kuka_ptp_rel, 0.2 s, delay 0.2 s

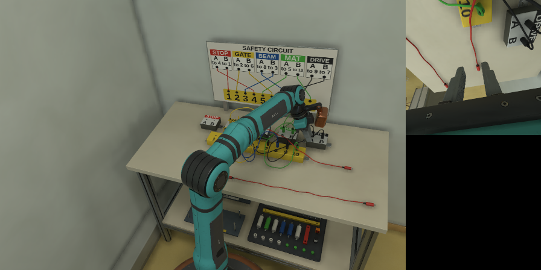R joints 16 1 99 -21 72 76, 651 -252 168, 3 -37 -93, 100 6 1, 29. Base. Camera -440 -353 1150, 66 38 -66, 39 -91 -14

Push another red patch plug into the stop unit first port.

PTP_REL {A1 0.38, A2 -0.32, A3 3.98, A4 -5.34, A5 -6.28, A6 2.39}
